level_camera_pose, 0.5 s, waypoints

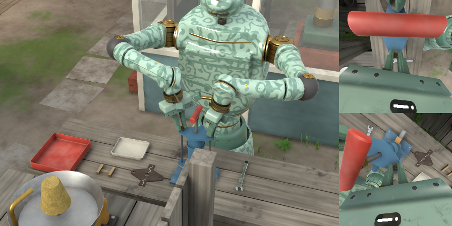R 25 1069 1339, 20 98 -7, -87 15 -47, 13. L 133 1068 1302, -19 98 8, 52 3 85, 12. Base. Camera 1316, -1 60 80, 100 2 0
R506767585520598493413515453013 L533767576481598508552503585012 B500500500

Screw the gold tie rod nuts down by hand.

R506768585521598494428519567000 L533768576481598508596520480000
